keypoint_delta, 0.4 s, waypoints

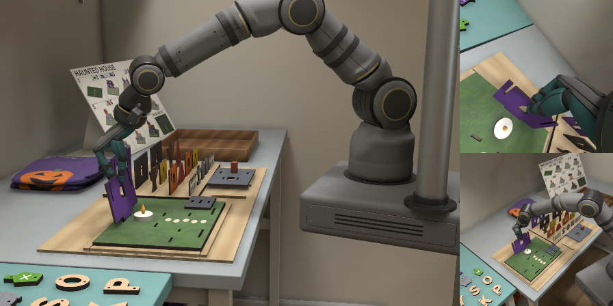R -227 314 1094, 19 98 -3, -96 20 21, 0, tips 12 32 105, 17 44 106, 3 45 106. Base. Camera 415, 0 23 97, 100 1 0

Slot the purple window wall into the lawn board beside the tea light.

R498503500t502511496i500496498m500497499 B500500500
